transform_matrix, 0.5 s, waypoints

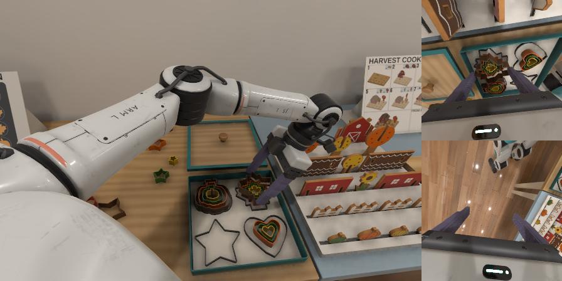R 300 -369 324, 0 0 -100, 56 83 0, 128. L 502 197 52, -32 30 -90, -69 -73 0, 99. Base. Head 40 40. Camera 135 55 527, 58 49 -64, 65 -76 0
right matrix: -0.826 0.563 0.002 0.300 0.563 0.826 -0.001 -0.369 -0.002 0.001 -1.000 0.324; gripper: 0.128
left matrix: 0.652 -0.688 -0.318 0.502 -0.621 -0.725 0.297 0.197 -0.435 0.004 -0.900 0.052; gripper: 0.099
base: 0.000 0.000 0.000
head: 0.701 0.699

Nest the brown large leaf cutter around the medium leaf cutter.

right matrix: -0.826 0.563 0.002 0.300 0.563 0.826 -0.001 -0.370 -0.002 0.001 -1.000 0.324
left matrix: 0.652 -0.689 -0.317 0.502 -0.621 -0.725 0.298 0.197 -0.435 0.003 -0.901 0.031; gripper: 0.093
head: 0.700 0.699
